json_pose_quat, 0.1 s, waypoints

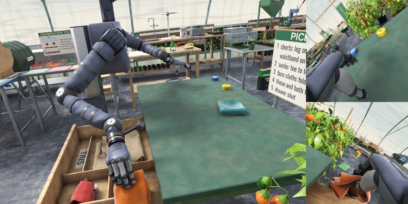R 91 -722 841, 18 -53 -83, 0 -84 54, 6, tips 9 28 126, 22 47 125, 3 52 128, -13 47 122, -27 48 110. L 524 204 908, 26 0 -97, -97 -1 -26, 88, tips 15 5 124, 21 -98 126, 4 -99 126, -13 -99 122, -27 -99 105. Base. Camera 139 -1234 1317, 8 92 -38, 99 -13 -9
{"right": {"position": [0.091, -0.722, 0.841], "rotation": [0.277, 0.957, 0.027, 0.085], "gripper": 0.006, "thumb": [0.009, 0.028, 0.126], "index": [0.022, 0.047, 0.125], "middle": [0.003, 0.052, 0.128], "ring": [-0.013, 0.047, 0.122], "little": [-0.027, 0.048, 0.110]}, "left": {"position": [0.524, 0.204, 0.908], "rotation": [0.091, -0.704, 0.699, -0.094], "gripper": 0.088, "thumb": [0.015, 0.005, 0.124], "index": [0.021, -0.098, 0.126], "middle": [0.004, -0.099, 0.126], "ring": [-0.013, -0.099, 0.122], "little": [-0.027, -0.099, 0.105]}, "base": [0.000, 0.000, 0.000]}

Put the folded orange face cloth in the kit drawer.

{"right": {"position": [0.091, -0.690, 0.827], "rotation": [0.291, 0.952, 0.030, 0.085], "gripper": 0.001, "thumb": [0.016, 0.050, 0.120], "index": [0.020, 0.040, 0.122], "middle": [0.004, 0.042, 0.123], "ring": [-0.012, 0.045, 0.120]}, "left": {"position": [0.524, 0.205, 0.908], "rotation": [0.089, -0.704, 0.699, -0.092], "thumb": [0.015, 0.004, 0.124], "index": [0.021, -0.097, 0.125], "ring": [-0.013, -0.098, 0.122]}}
